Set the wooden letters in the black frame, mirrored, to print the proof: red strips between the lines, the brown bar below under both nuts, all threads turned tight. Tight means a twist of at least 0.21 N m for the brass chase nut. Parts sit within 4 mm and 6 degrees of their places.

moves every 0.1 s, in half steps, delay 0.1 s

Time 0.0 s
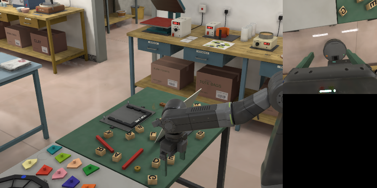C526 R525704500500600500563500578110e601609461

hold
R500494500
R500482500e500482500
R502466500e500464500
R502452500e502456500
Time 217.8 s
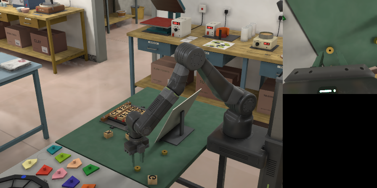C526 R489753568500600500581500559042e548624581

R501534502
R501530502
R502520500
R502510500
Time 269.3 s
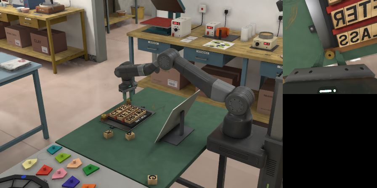C526 R471754735500600500426500433038e533660675

hold
hold
hold
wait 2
R500500498500504500500
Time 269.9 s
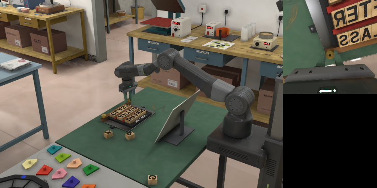C526 R471754735500600500426500433027e533660675

R500500498500530500500
R500500498500562500500
R500500498500592500500
R500500498500610500500
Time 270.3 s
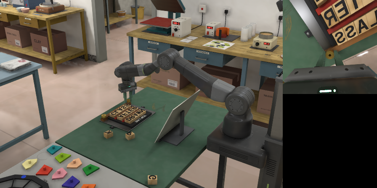C526 R471754735500600500405500469027e533660675

R500500498500616500500
R500500498500616500500
R502500499500616500500
R502500499500616500500
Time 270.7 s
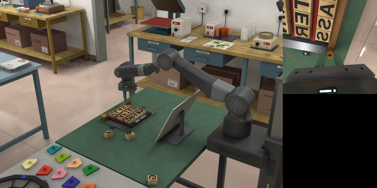C526 R471754735500600500410500543027e533660675

R502500499500618500500
R503500497500618500500
R503500497500616500500
R503500497498616500500
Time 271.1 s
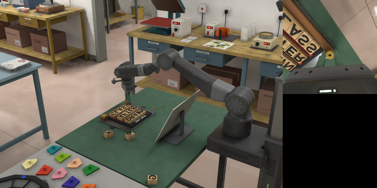C526 R471754735500600500475500597027e533660675

R503500497498616500500
R503500497500618500500
R503500497500618500500
R503500497498616500500
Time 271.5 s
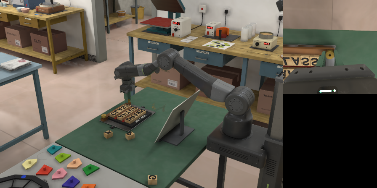C526 R471754735500600500559500581027e533660675

R503500495498616500500
R503500495500616500500
R503500495500616500500
R501500494498618500500
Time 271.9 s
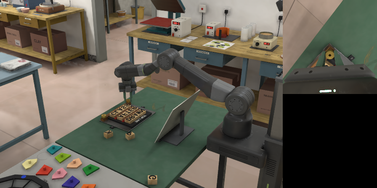C526 R471754735500600500600500507027e533660675

R501500494498618500500
R501500494500616500500
R501500494500616500500
R501500494500616500500
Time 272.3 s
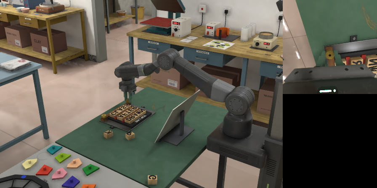C526 R471755735500600500570500428027e533660675

R501500496500616500500
R499500496500614500500
R499500496500600500500
R499500496500580500500
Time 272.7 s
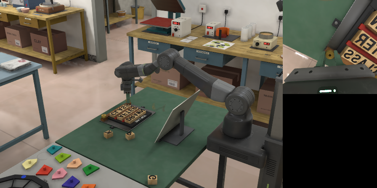C526 R471755735500600500492500400027e533660675

R499500496500546500500
hold
hold
hold
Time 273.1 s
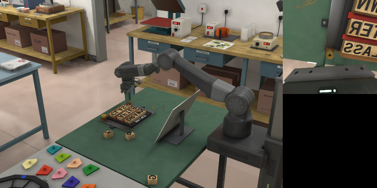C526 R471755735500600500464500407027e533660675

R500500498500500500510
R500500498500500500508
hold
R500498498
R502496499500482502500
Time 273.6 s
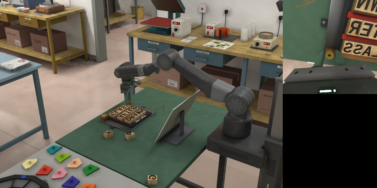C526 R471755735500600500464500407037e533661675

R502496499500450502500
R502496499500418500500
R502496499500396500500
R502498499500386500500
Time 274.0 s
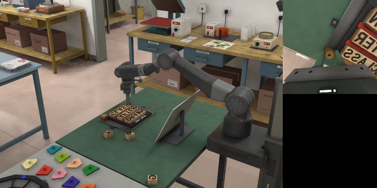C526 R471754734500600500507500400035e533660675

R502498500500382500500
R502498500500380500500
R502498499500382502500
R502498499500382502500
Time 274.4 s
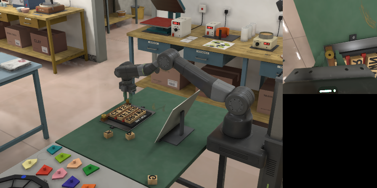C526 R471754735500600500582500443035e533660675

R502498499502382500500
R502498499502380500500
R500498498500380500500
R500498500500382500500
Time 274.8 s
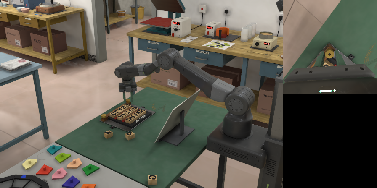C526 R471754735500600500596500528035e533659675

R502500500500382500500
R502498499500382500500
R502498499500382500500
R500498498500380500500
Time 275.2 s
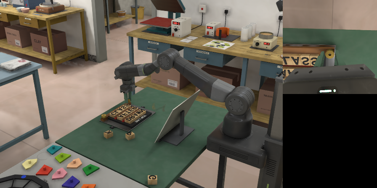C526 R471754735500600500540500592035e533660675

R502498499500380500500
R502498499500382500500
R502498499500382502500
R502500499500382502500
